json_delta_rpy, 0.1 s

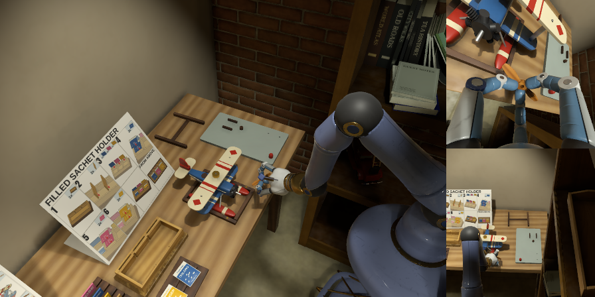R 560 65 78, 78 -5 -63, 10 -97 20, 11, tips 0 -13 132, 16 8 132, -9 4 132. Base. Camera 121 685 1075, 48 -48 -74, -74 -67 -5

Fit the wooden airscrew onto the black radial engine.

{"arm": {"position": {"x": -2.7, "y": 15.5, "z": -1.6}, "rotation": {"roll": -1.1, "pitch": -4.5, "yaw": 3.8}, "grip": 0.00}}
